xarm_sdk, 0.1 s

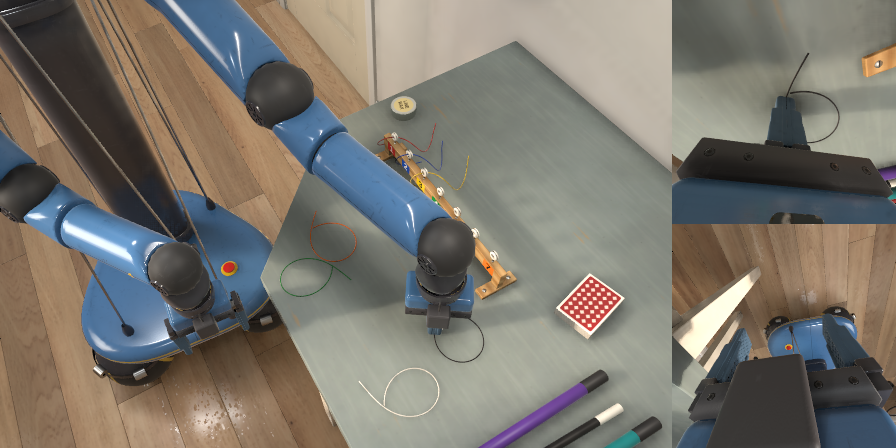R 515 99 752, 0 0 -100, 0 -100 0, 94. L 687 432 812, 1 -1 -100, 51 86 0, 0. Camera 1013 194 1676, -55 17 -82, 40 91 -8
right.set_servo_cartesian([514.6, 99.3, 752.1, 180.0, 0.0, 0.0])
right.set_gripper_position(850)
left.set_servo_cartesian([687.0, 432.2, 812.2, -179.9, 0.8, 149.4])
left.set_gripper_position(0)

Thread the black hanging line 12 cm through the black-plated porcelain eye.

right.set_servo_cartesian([514.9, 99.4, 751.7, 180.0, 0.0, 0.0])
left.set_servo_cartesian([685.3, 432.8, 818.7, -180.1, -0.2, 146.9])
